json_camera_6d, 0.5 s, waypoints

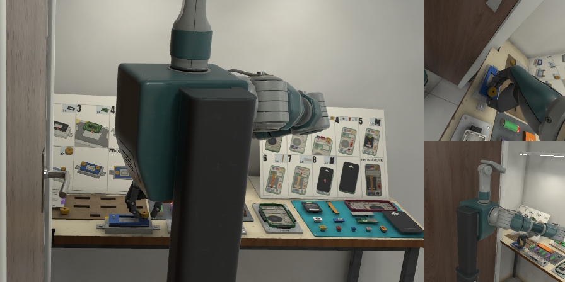R -178 190 1805, -11 95 29, -99 -7 -15, 28, tips 15 25 124, 24 68 126, 6 69 125, -10 41 64, -22 40 57. Base. Camera 768, 9 -95 -29
{"arm": {"position": [-0.178, 0.190, 1.805], "rotation": [0.122, 0.303, -0.945, -0.986, -0.069, -0.149], "gripper": 0.028, "thumb": [0.015, 0.025, 0.124], "index": [0.024, 0.068, 0.126], "middle": [0.006, 0.069, 0.125], "ring": [-0.010, 0.041, 0.064], "little": [-0.022, 0.040, 0.057]}, "base": [0.000, 0.000, 0.000]}

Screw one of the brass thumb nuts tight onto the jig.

{"arm": {"position": [-0.179, 0.190, 1.804], "rotation": [0.856, 0.212, -0.472, -0.508, 0.175, -0.843], "gripper": 0.028, "thumb": [0.015, 0.025, 0.124], "index": [0.024, 0.068, 0.126], "middle": [0.006, 0.069, 0.125], "ring": [-0.010, 0.041, 0.066], "little": [-0.021, 0.039, 0.059]}, "base": [0.000, 0.000, 0.000]}
